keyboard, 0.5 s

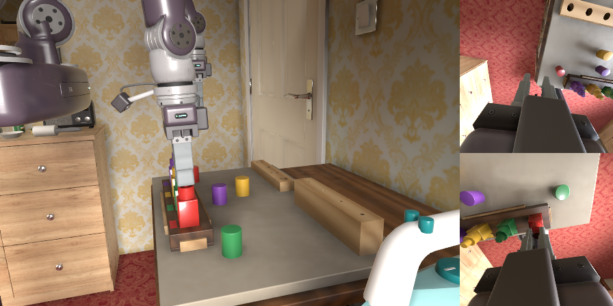R -83 157 531, 3 100 0, 24 -1 -97, 14. L -99 65 984, 1 100 0, 24 0 -97, 27. Base. Camera 291, -1 22 98, 100 4 0

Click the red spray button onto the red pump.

R> f6 x14
